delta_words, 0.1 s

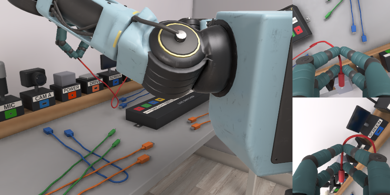R -49 136 966, -82 25 52, 41 89 21, 0, tips 19 -4 129, 19 10 130, -19 9 130, -19 -8 129. L -207 138 806, 8 99 -7, -89 3 -46, 0, tips 19 4 130, 19 -9 129, -19 -9 129, -19 9 129. Base. Camera 369, 0 32 95, 100 0 0

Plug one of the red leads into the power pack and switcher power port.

R right 2 down 32 near 44 tipaway 30 ccw 3 tipright 9t500504498i500494498m500483492r500516492 L right 16 down 58 away 33 tipnear 2 ccw 12t500497499i500505499m500517491r500483491 B500500500
